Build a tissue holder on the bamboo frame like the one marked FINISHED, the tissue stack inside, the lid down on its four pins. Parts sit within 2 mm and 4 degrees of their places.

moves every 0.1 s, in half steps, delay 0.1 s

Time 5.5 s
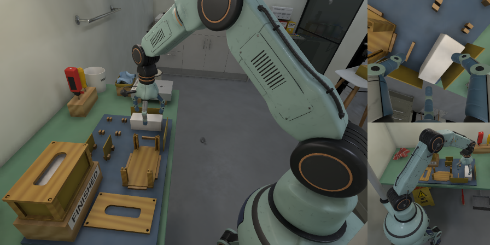C536 R471614420499600502504498600104t500440647i551530647m449530647e525506366

R488514546498498499500
R491520531497500498500
R496518515
R498512503
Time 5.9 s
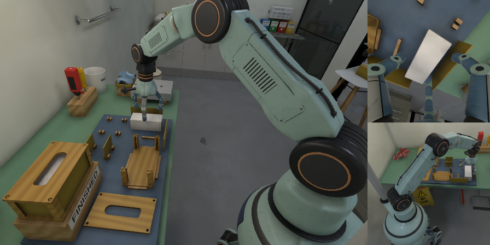C536 R469617428500600500503500600104t500440647i551530647m449530647e523514372

R500508500
hold
R500502500
hold
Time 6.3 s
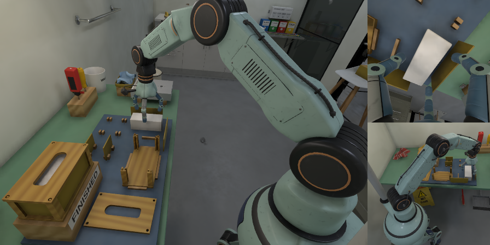C536 R469619429500600501503499600104t500440647i551530647m449530647e523515372

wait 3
R501506498t500513500i490494500m510494500
R501514498
R501522498t500511500i490494500m510494500
R500524500t500505500i490494500m510494500
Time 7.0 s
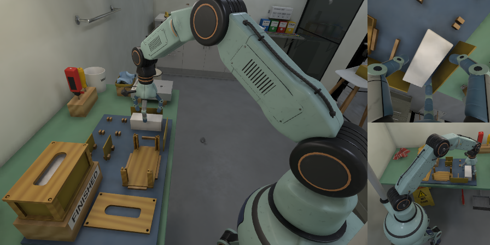C536 R470621428500600501503499600084t500451647i544525647m456525647e522516373

R500522500i491495500m509495500
R500518500t500491500i496497500m499500500
Ri496497500
R500504500t500505499i498498499m503497499
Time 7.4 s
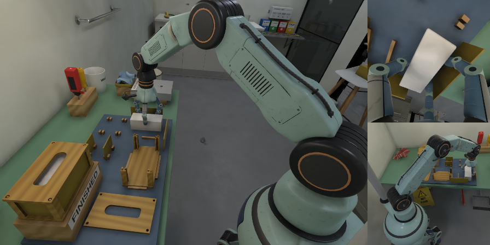C536 R470625428500600501503499600074t500450647i536522647m463522647e522518373

Rt500513499i493495498m510494498
Rt500516498i490494497m515492497
Rt500511499i490493498m511493498
Rt500512499i490492498m508493499
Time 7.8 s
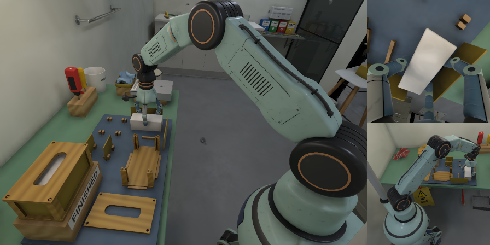C536 R470625428500600501503499600066t500452646i532521646m469520646e522518373

R500496500t500512499i493492498m504494499
R498484499i495492498m503494499
R499470494500496500500i496492498m503493498
R502452481500486500500
